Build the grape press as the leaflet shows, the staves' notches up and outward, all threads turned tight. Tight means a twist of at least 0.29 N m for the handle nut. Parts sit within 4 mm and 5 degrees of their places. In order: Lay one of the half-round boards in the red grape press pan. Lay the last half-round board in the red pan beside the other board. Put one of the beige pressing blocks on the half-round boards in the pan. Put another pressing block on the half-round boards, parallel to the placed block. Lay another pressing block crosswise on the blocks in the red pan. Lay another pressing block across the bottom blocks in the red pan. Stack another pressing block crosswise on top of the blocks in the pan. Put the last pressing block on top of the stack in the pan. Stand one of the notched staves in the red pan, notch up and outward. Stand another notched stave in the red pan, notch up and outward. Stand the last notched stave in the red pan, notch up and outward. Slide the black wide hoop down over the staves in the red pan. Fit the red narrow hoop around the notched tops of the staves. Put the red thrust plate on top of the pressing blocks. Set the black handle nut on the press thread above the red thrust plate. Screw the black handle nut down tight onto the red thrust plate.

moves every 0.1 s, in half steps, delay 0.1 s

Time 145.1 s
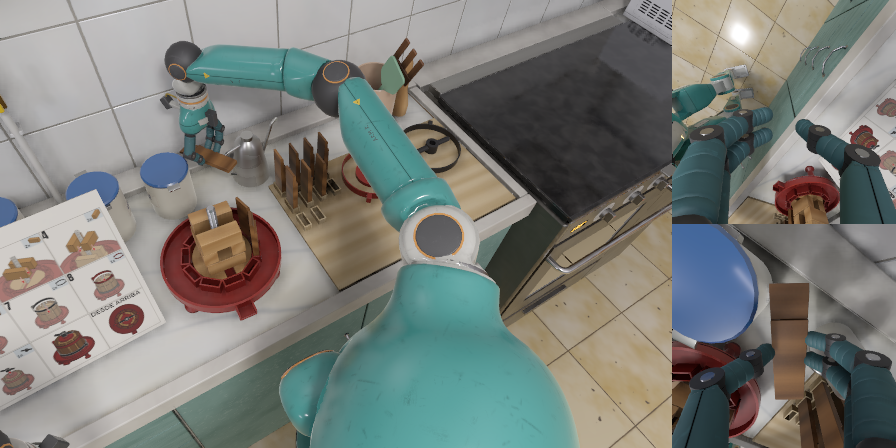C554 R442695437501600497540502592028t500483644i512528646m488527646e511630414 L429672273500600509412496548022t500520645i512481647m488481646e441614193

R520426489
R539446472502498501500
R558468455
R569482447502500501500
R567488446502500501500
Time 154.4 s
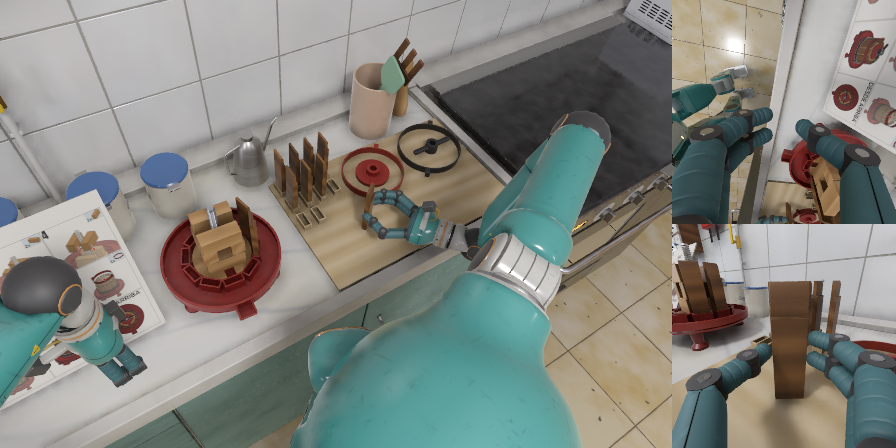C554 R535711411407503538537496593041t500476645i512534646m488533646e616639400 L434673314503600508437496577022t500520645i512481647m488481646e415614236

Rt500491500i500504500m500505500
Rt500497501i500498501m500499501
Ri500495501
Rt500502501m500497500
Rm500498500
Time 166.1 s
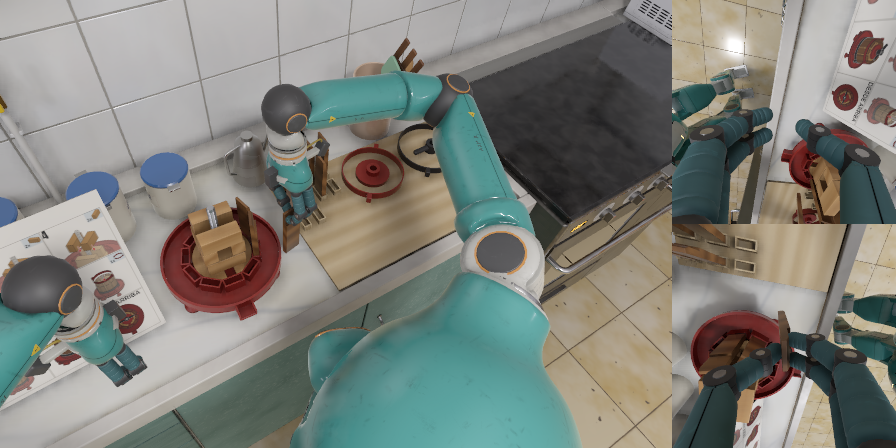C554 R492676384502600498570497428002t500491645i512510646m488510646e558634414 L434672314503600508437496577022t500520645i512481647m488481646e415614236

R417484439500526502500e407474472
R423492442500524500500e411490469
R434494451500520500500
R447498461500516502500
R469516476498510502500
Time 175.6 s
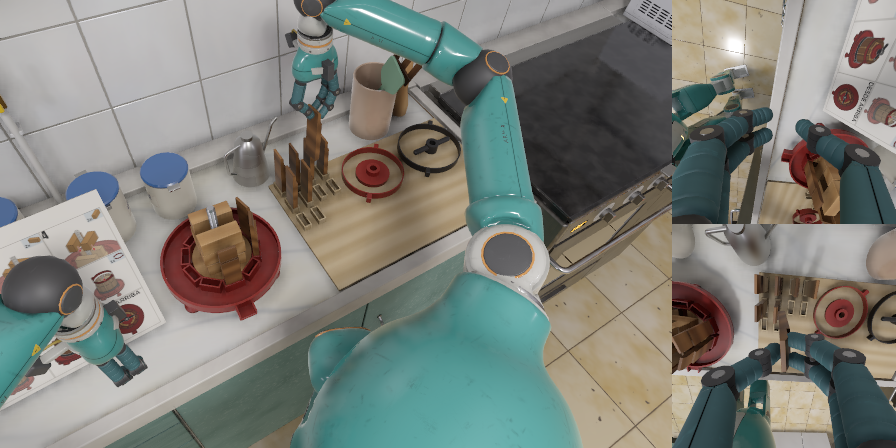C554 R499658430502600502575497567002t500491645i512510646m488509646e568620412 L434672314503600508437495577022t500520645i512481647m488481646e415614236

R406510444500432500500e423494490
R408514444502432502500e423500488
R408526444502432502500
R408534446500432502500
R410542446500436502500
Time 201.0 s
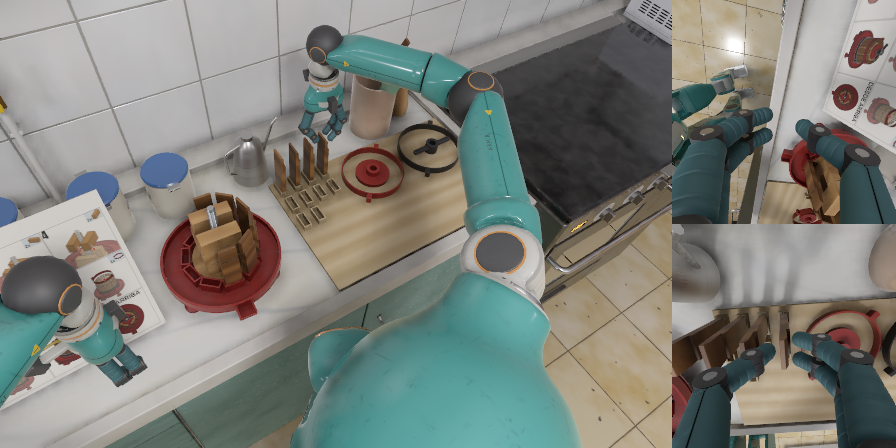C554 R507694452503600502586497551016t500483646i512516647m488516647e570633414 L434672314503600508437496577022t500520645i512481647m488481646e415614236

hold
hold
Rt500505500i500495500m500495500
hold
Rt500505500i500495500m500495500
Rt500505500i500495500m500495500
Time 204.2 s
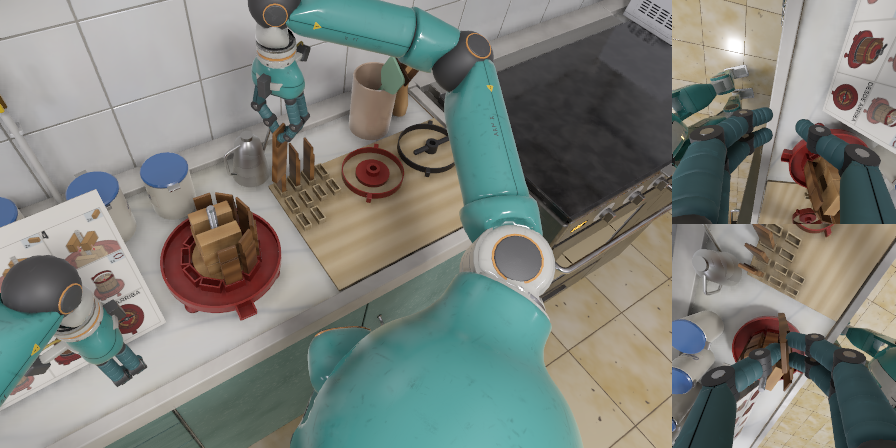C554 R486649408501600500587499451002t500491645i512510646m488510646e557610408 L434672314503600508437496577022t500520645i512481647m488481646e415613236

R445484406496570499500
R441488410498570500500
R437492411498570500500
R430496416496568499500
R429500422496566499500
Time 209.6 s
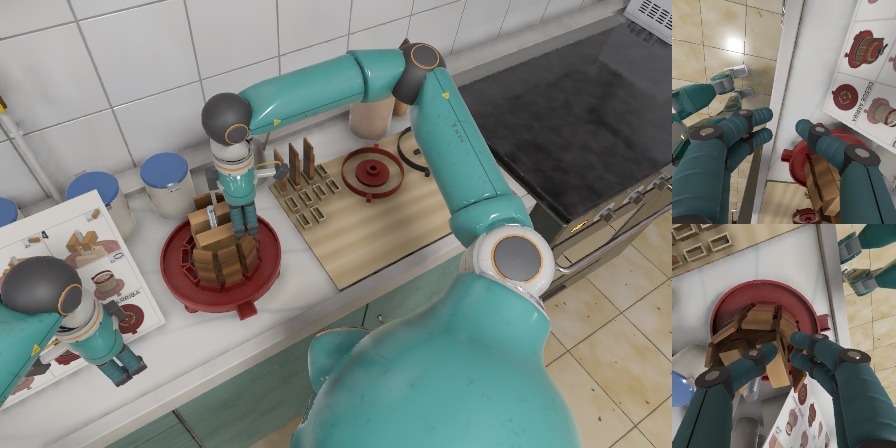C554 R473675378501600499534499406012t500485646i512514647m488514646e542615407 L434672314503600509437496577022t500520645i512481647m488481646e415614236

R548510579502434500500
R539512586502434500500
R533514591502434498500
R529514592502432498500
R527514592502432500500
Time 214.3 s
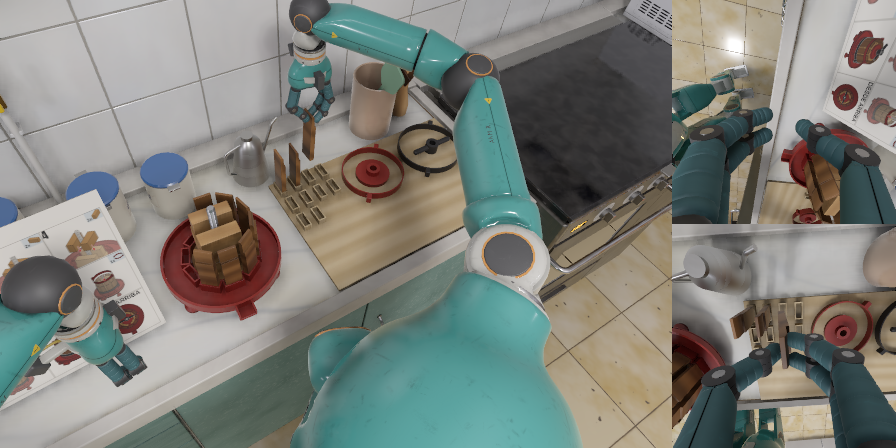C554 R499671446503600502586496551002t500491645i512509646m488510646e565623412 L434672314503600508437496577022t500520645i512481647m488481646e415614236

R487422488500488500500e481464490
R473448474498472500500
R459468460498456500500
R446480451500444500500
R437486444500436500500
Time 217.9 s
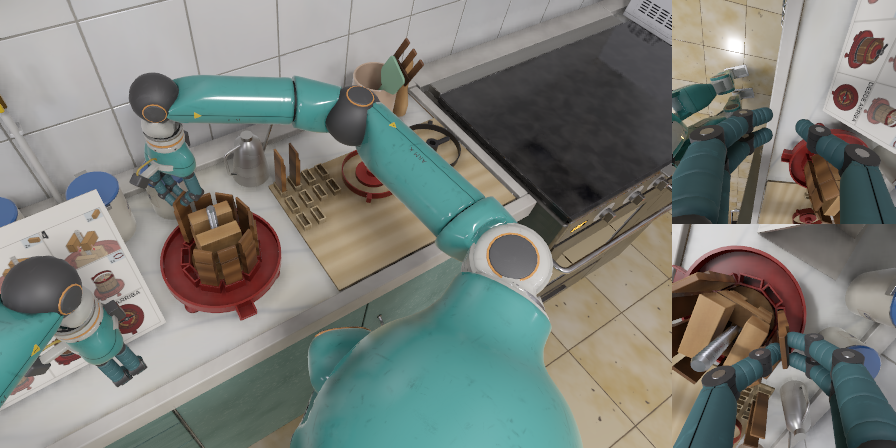C554 R441678391497600502411496544002t500491645i512509646m488510646e517628395 L434672314503600508437496577022t500520645i512481647m488481646e415614236

R500512500
hold
hold
hold
R498506502498500498500
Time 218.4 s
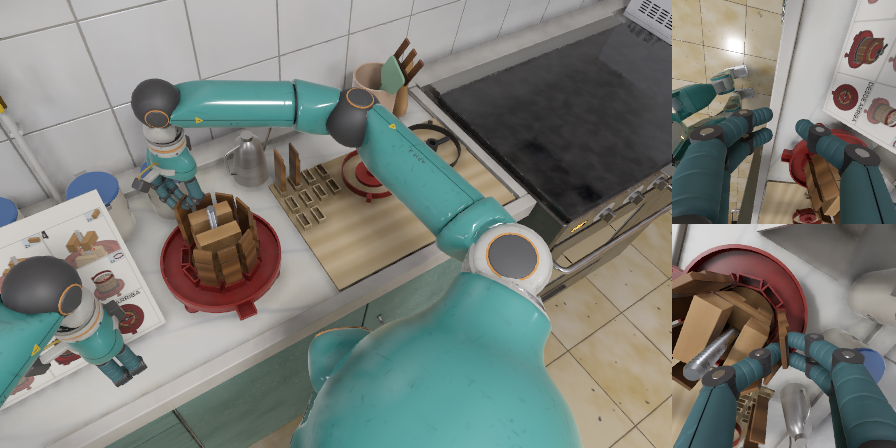C554 R441680391497600502411496544002t500491645i512509646m488510646e517629396 L434672314503600508437496577022t500520645i512481647m488481646e415614236

R498510504496500498500
R498508504
Rt500523487i500478489
hold
hold
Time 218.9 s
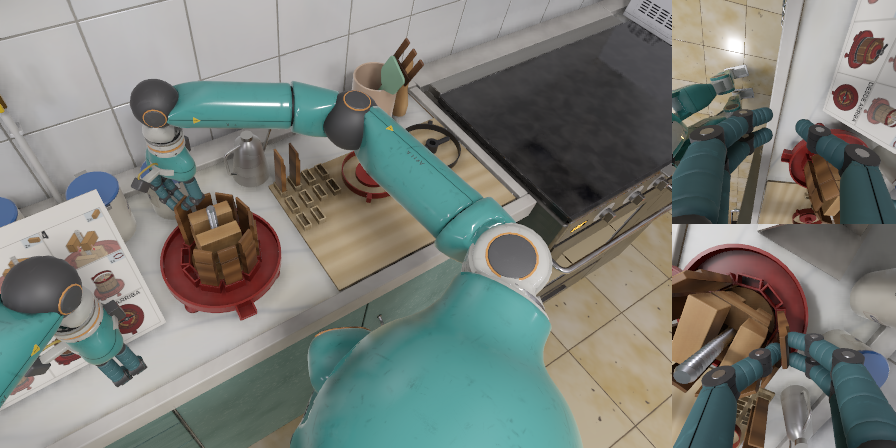C554 R440682391498600500411498545002t500491645i512509646m488510646e516630395 L434672314503600508437496577022t500520645i512481647m488481646e415614236

Rt500512494i500489495m500490496
Rt500501500i500499500m500499500
Rt500499500i500501500m500501500
Rt500498500i500503500m500503500
Rt500498499m500503499
hold
Rt500498500i500502500m500501500
hold
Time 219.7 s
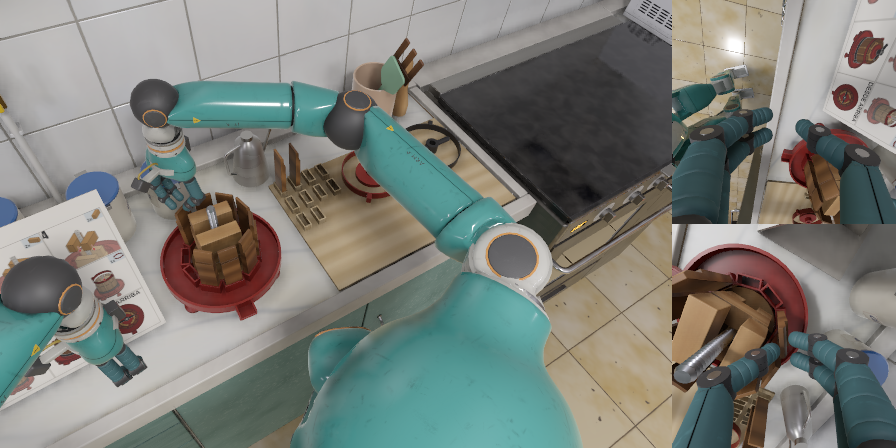C554 R440682391498600500410498545009t500487645i512513647m488514646e516630395 L434672314503600508437496577022t500520645i512481647m488481646e415614236

R500490500t500498501
R500472500
R504466502500504500500
R509474507500508498500
R518486518498522498500
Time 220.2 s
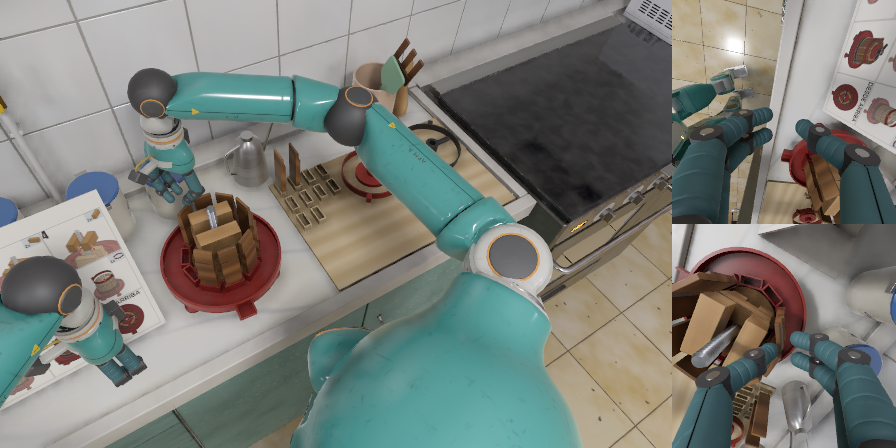C554 R441676392498600500411498546012t500485646i512514647m488514646e516628395 L434672314503600509437496577022t500520645i512481647m488481646e415614236

R532494532498538500500
R545500544498554500500
R552500551498564498500e550492533
R557502556498568498500
R557506556500568498500
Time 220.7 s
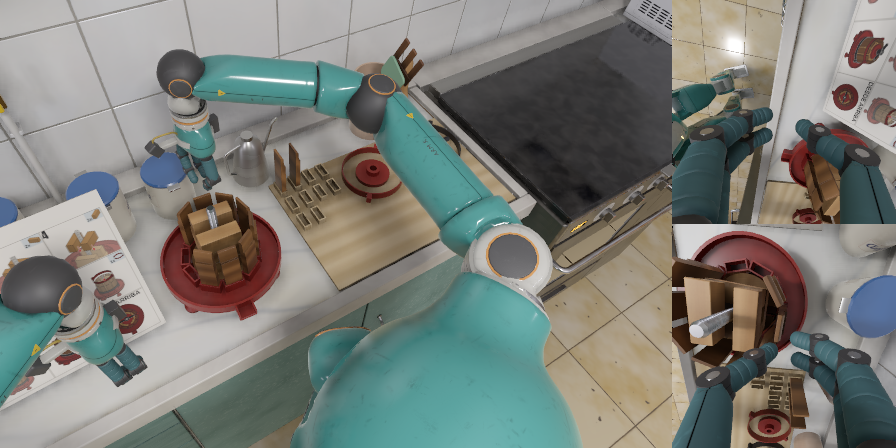C554 R450675401499600500435499576012t500485646i512514647m488514646e525626401 L434672314503600508437496577022t500520645i512481647m488481646e415614236

R557510556500568498500
R557512556500570498500
R557514556498570498500
R557516556498570498500
R555516555500568498500
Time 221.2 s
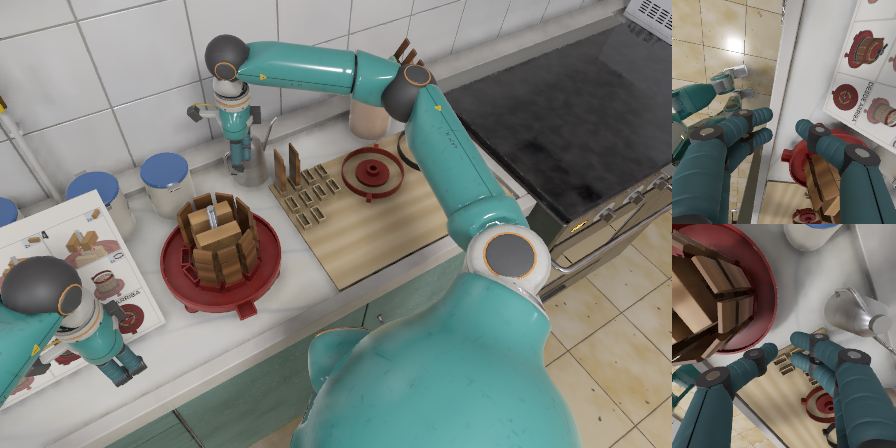C554 R467678417500600500500500600012t500485646i512514647m488514646e540626408 L434672314503600509437496577022t500520645i512481647m488481646e415614236

R557516558502568498500
R557514556502568498500
R557516556500570498500
R554516553500568498500
R552516551502564498500
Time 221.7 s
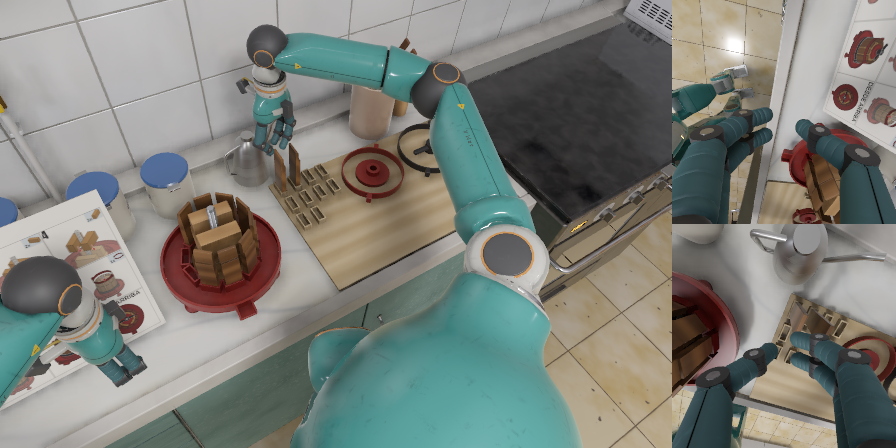C554 R483683432502600501561498579012t500485646i512514647m488514646e553628412 L434672314503600509437496577022t500520645i512481647m488481646e415614236

R543512544502552500500
R532508532502538500500
R518504518500522500500
R507502507
R500500500500502500500
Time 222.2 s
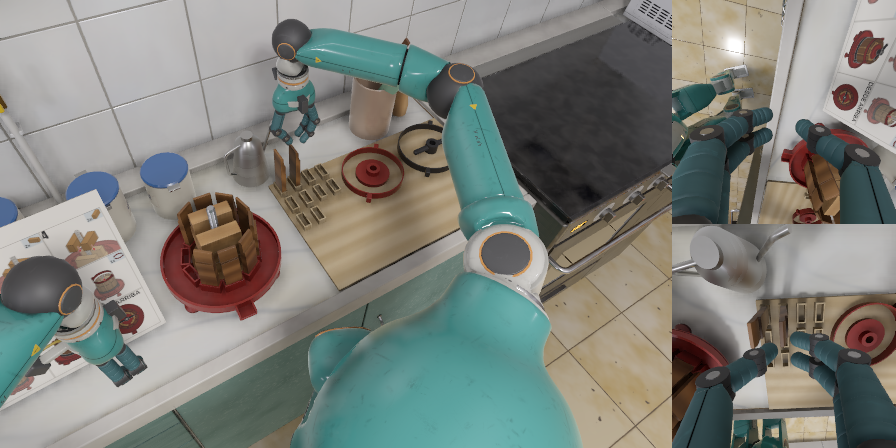C554 R492685441502600501585497553012t500485646i512514647m488514646e560628413 L434672314503600509437496577022t500520645i512481647m488481646e415614236

hold
hold
R498514500t500497500i500502500m500502501
R498530500
R498536502500500498500t500498500m500502500
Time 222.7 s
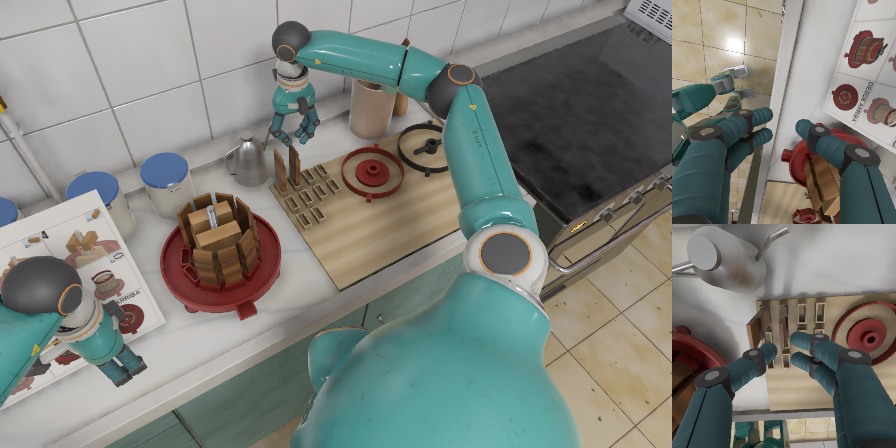C554 R491687441503600501585497552014t500484646i512515647m488515647e560629413 L434672314503600509437496577022t500520645i512481647m488481646e415614236

R498534502
R498530500
R500522500e500502500
R500512500
hold
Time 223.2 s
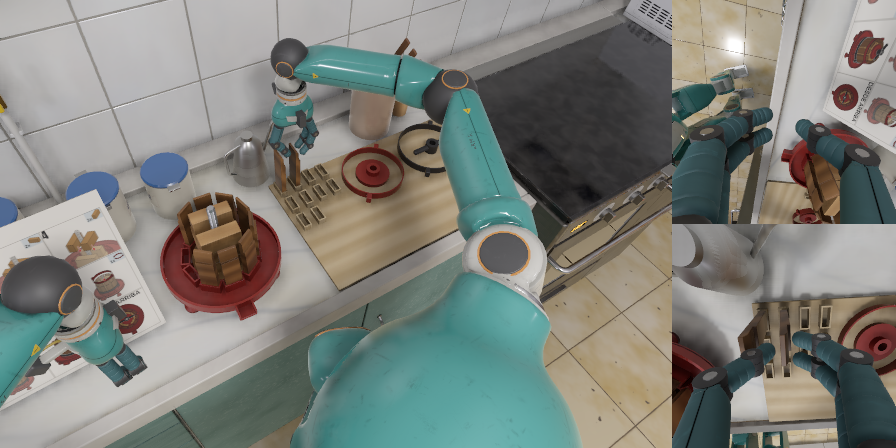C554 R491695441503600502585496552017t500483646i512516647m488516646e559632413 L434672314503600508437496577022t500520645i512481647m488481646e415614236

hold
Rt500505500i500495500m500496500
Rt500506500i500494500m500495500
Rt500506500i500494500
Rt500506500i500494500m500495500
Rt500503500i500494500m500495500
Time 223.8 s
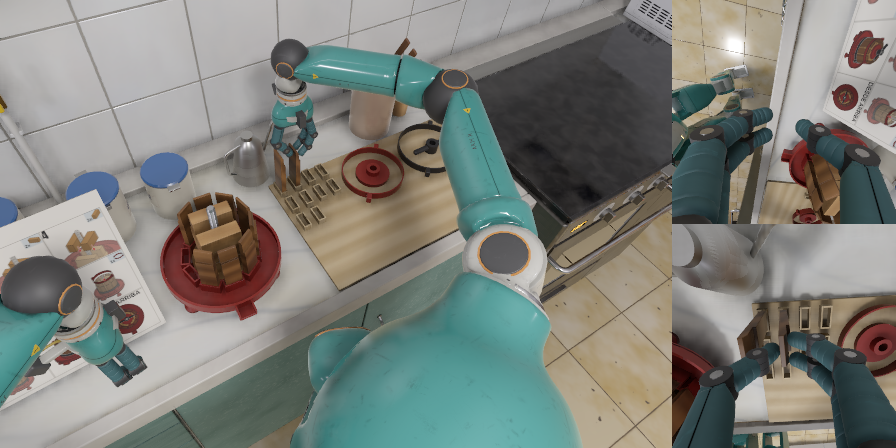C554 R491695441503600502585496552007t500488646i512511647m488512647e559632413 L434672314503600508437496577022t500520645i512481647m488481646e415614236

Rt500502499i500498499m500499500
Rt500511494i500491495m500493496
R500502500t500521489i500484492m500486493
R500498500t500527484i500480489m500481490
R500480500t500525485i500480490
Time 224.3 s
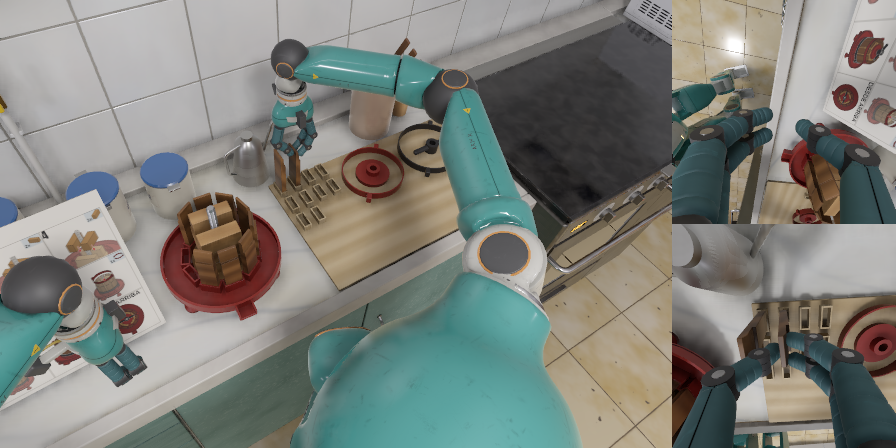C554 R491695441503600502585496552003t500490645i512509647m488510646e559632413 L434672314503600508437496577022t500520645i512481647m488481646e415614236

R500458500m500481491
R500436500
R500418498t500524486
R500402498
R500396500
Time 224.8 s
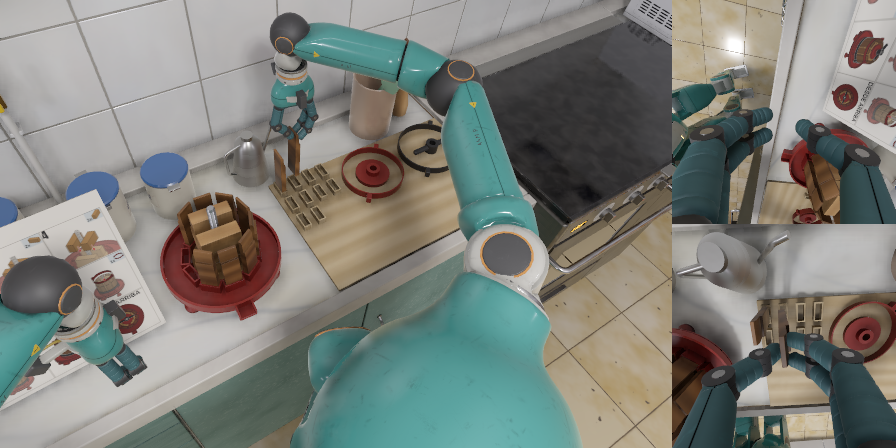C554 R491679441503600502585497552002t500491645i512509647m488510646e559627413 L434672314503600508437496577022t500520645i512481647m488481646e415614236

R498394498500504500500
R493398491500510500500
R480414479500524500500
R470434466500542500500
R459460455500556500500
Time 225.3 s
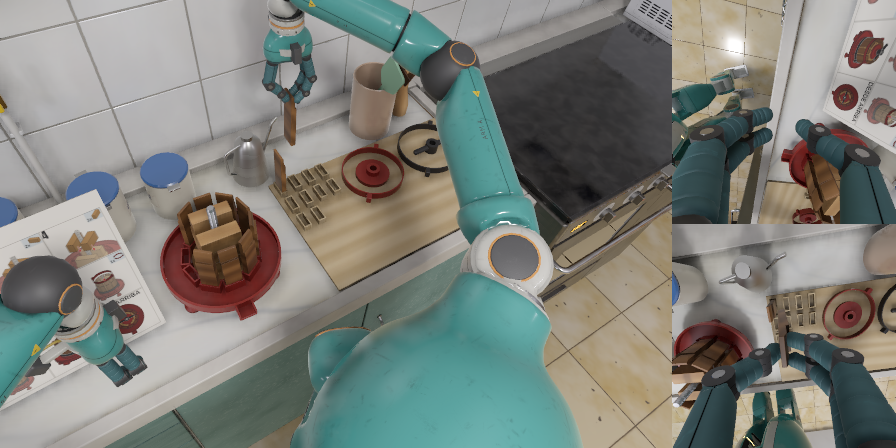C554 R488653438503600502592497540002t500491645i512509647m488510646e554616410 L434672314503600508437496577022t500520645i512481647m488481646e415614236

R454482450500564502500
R452494448500568502500
R450494447500568502500
R452496448500568502500e466486486
R452496448498568500500
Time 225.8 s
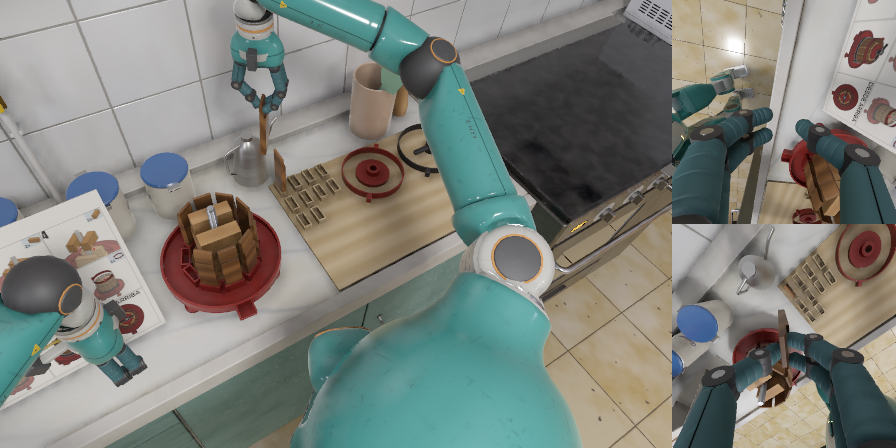C554 R476649425502600501598498481002t500491645i512509647m488510646e545613407 L434672314503600508437496577022t500520645i512481647m488481646e415614236

R452494448498568500500
R452498448498568502500
R452496448500568502500
R452496448498570500500
R452496448498568500500
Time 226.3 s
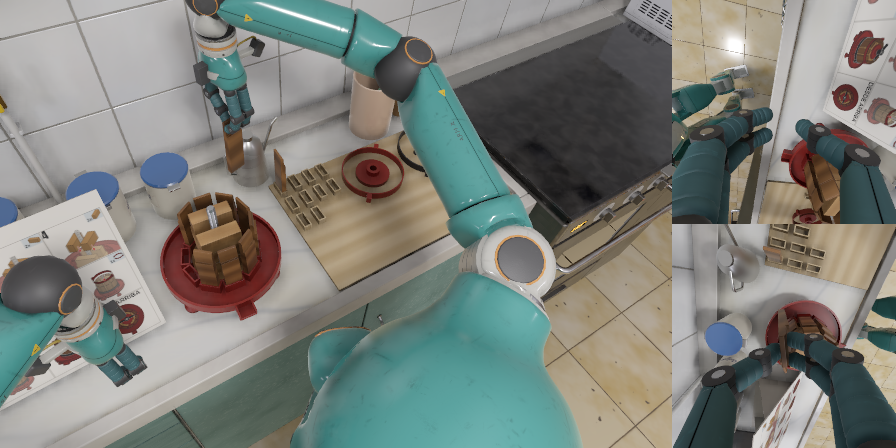C554 R463648410501600500568499426002t500491645i512509647m488510646e535610402 L434672314503600508437496577022t500520645i512481647m488481646e415614236

R452496450498568502500
R452496448498568502500
R454496448498568500500
R459496444498568500500
R463496441498568500500
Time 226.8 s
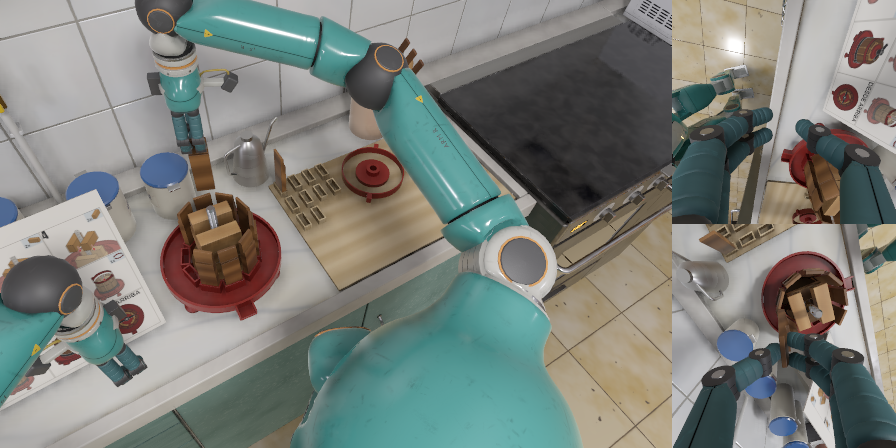C554 R450647396500600499511499401002t500491645i512509647m488510646e523608394 L434672314503600508437496577022t500520645i512481647m488481646e415614236

R470494436498568500500
R477496430496568499500
R483500427496568499500
R489510428496564499500
R493534441498554500500
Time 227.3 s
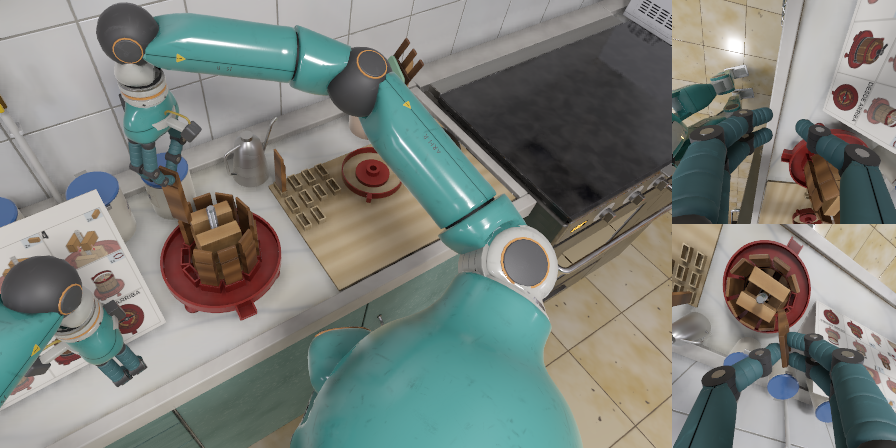C554 R443646378499600497451497413002t500491645i512509647m488510646e517605387 L434672314503600508437496577022t500520645i512481647m488481646e415614236

R496562453498542500500
R497586475498524500500
R497596492
R498586500
R500568500
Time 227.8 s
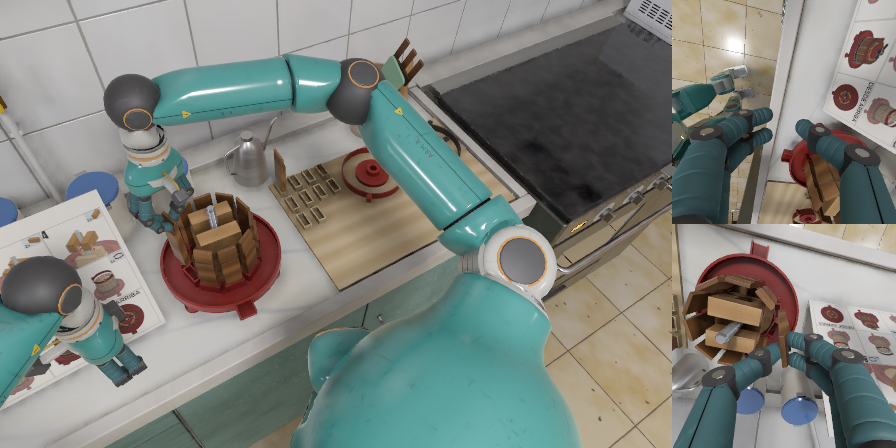C554 R442664369498600497430497429002t500491645i512509647m488510646e516611389 L434672314503600508437496577022t500520645i512481647m488481646e415614236

R502548500
R500536500
R500520500
hold
hold
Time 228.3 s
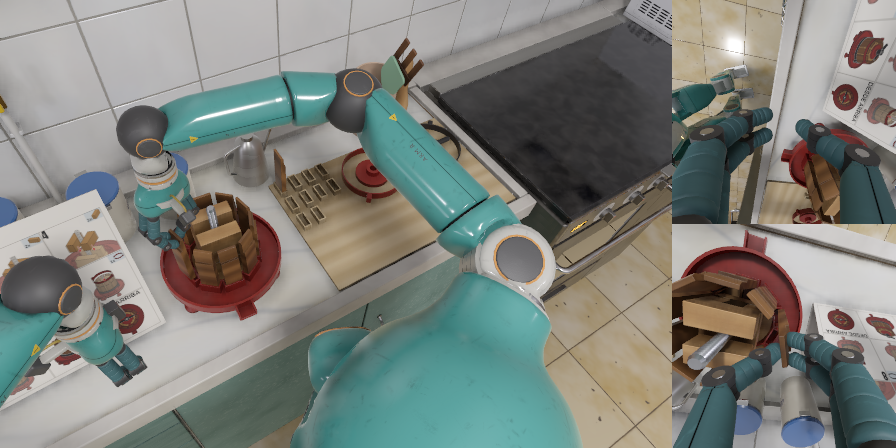C554 R442677369498600497430496428002t500491645i512509647m488510646e515617392 L434672314503600508437496577022t500520645i512481647m488481646e415614236

Rt500523487i500479490
hold
R505500507
R509504511
R507508511500502500500
R503512504
R500512500
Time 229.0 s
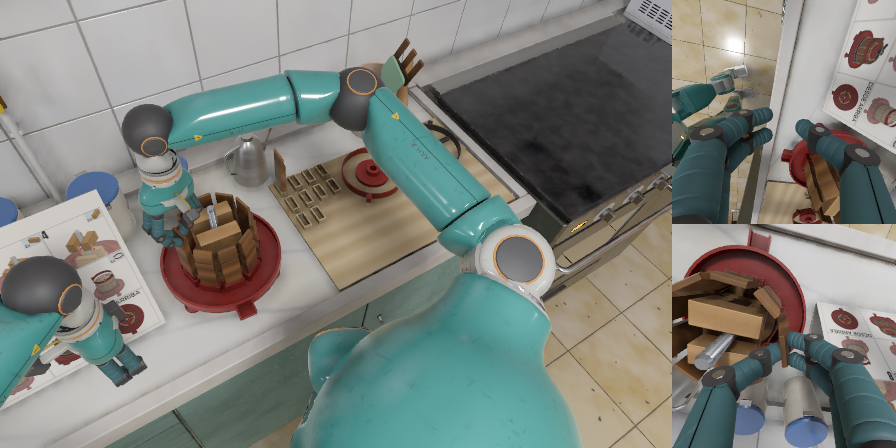C554 R443677371498600497430496429002t500491645i512509647m488510646e517618393 L434672314503600508437496577022t500520645i512481647m488481646e415614236

R500512500
hold
hold
hold
R498508500
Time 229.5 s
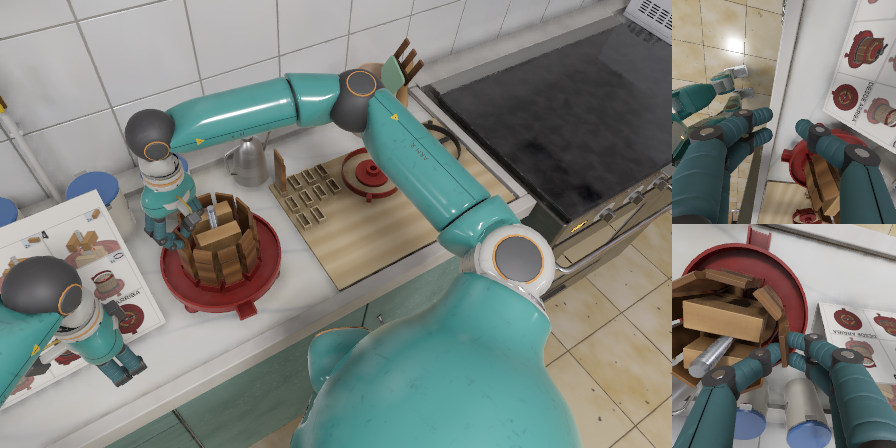C554 R444680371498600497430496429002t500491645i512509647m488510646e517619393 L434672314503600508437496577022t500520645i512481647m488481646e415614236

R498516498502498498500
R498518498
R498514498
R500510500
hold
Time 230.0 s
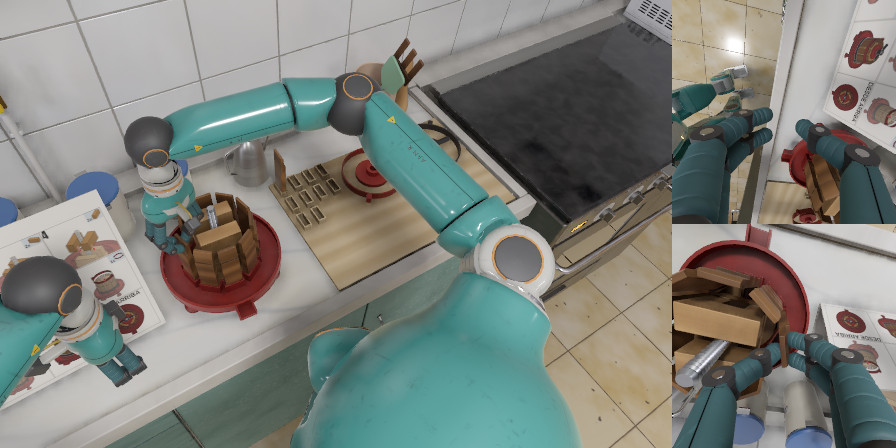C554 R443683371499600498430498428002t500491645i512509647m488510646e516620393 L434672314503600508437496577022t500520645i512481647m488481646e415614236

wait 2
Rt500512494i500489495m500490496
Rt500499500i500499500m500499500
Rt500499500i500501500m500501500
Rt500498500i500503500m500503500
Rt500498500i500503500m500503500
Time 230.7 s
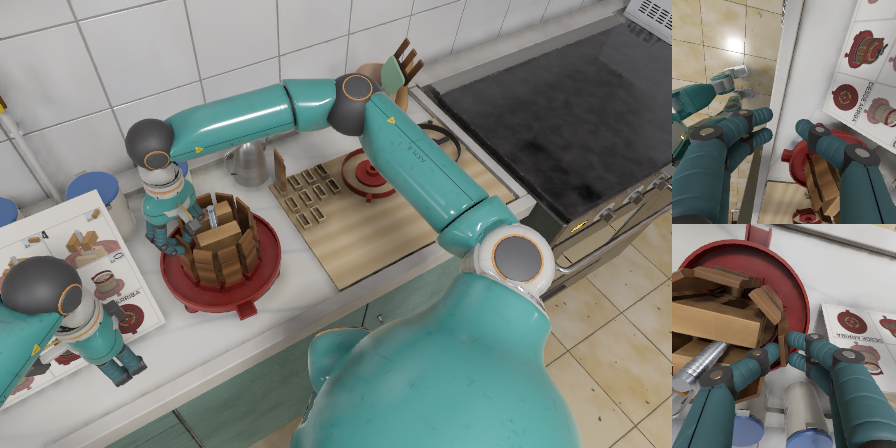C554 R443683371499600498430498428005t500488645i512510647m488511646e516620393 L434672314503600508437496577022t500520645i512481647m488481646e415614236

hold
Ri500502500m500501500
Rt500499500
R500492500t500499500
R500474500t500499500
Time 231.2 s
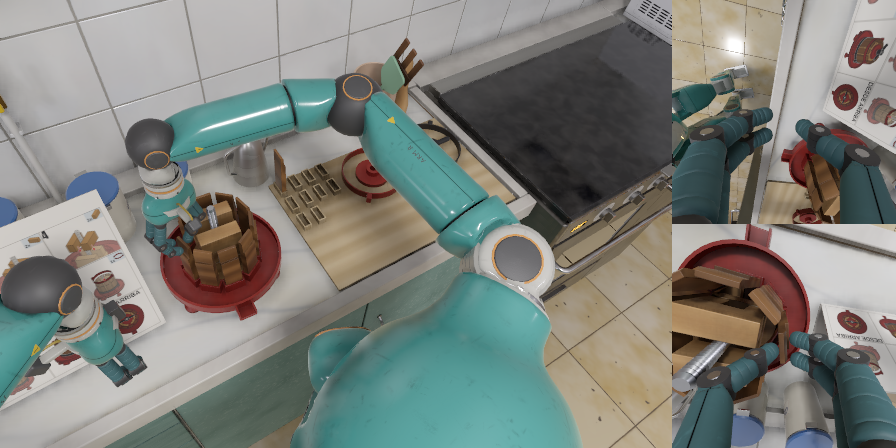C554 R443683371499600498430498428011t500486646i512514647m488514646e516620393 L434672314503600508437496577022t500520645i512481647m488481646e415614236

R500456502t500499500
R499448508m500501500
R501460526500502498500
R500480550500504498500
R505498573500506500500
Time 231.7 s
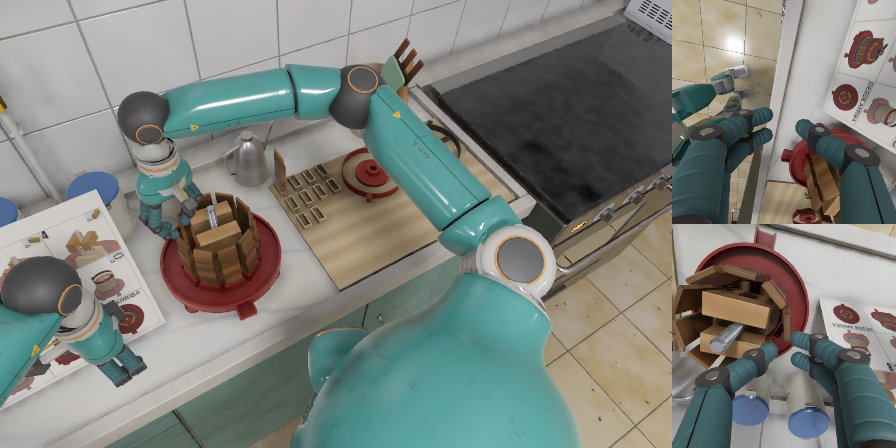C554 R443673375499600498430498429012t500485646i512514647m488514646e517616392 L434672314503600509437495577022t500520645i512481647m488481646e415614236

R513506588500508502500
R526508594500510500500
R541510592500510500500
R553510587502510500500e556498535
R562510583502510500500
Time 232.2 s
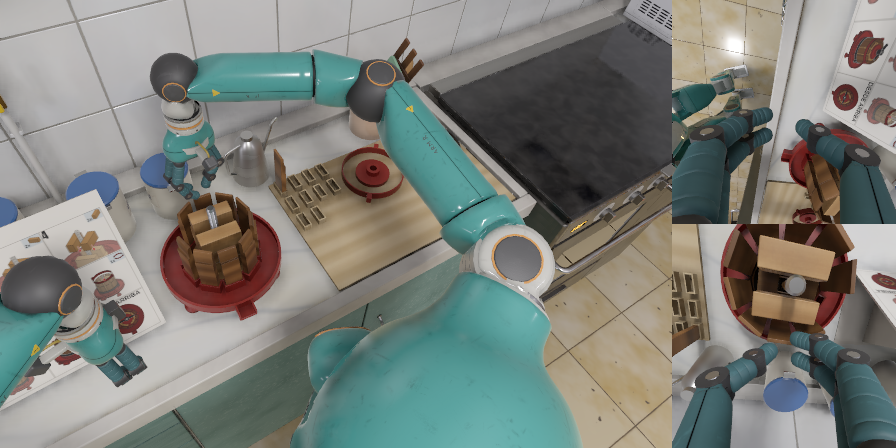C554 R449674396499600498425498434012t500485646i512514647m488514646e524618399 L434672314503600509437496577022t500520645i512481647m488481646e415614236

R565510579500510500500
R566512581500510500500
R565510579500508500500
R565510579500510500500
R563510577500510500500
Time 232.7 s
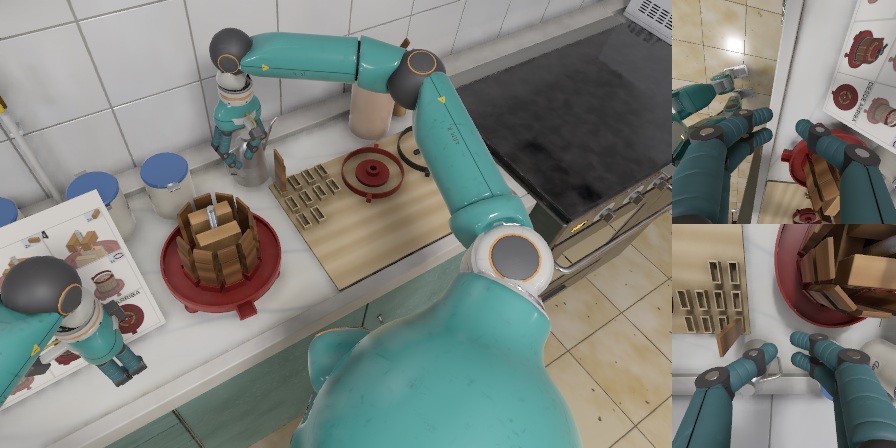C554 R468677420498600498419497442012t500485646i512514647m488514646e541619407 L434672314503600509437496577022t500520645i512481647m488481646e415614236

R561510574500508500500
R552510563500508500500
R540512549
R524520531502504500500
R510528513
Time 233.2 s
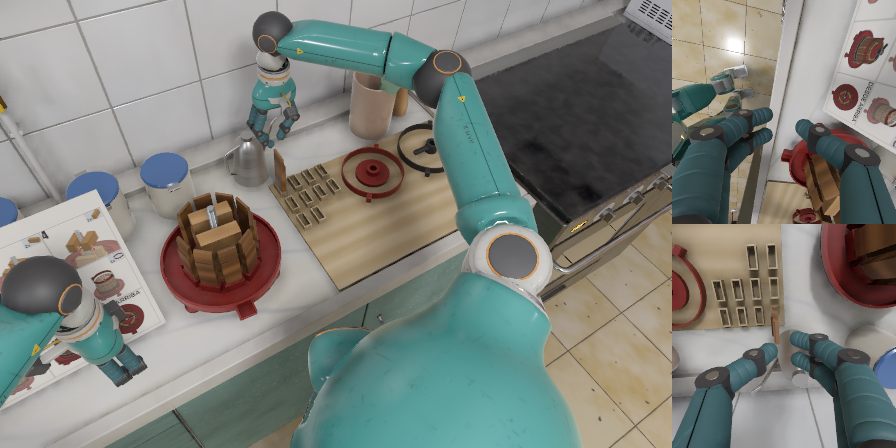C554 R482680437498600498415497448012t500485646i512514647m488514646e552621411 L434672314503600509437496577022t500520645i512481647m488481646e415614236

R504526502
R500512500500500500500
hold
hold
R498516500t500498500i500502499m500502500
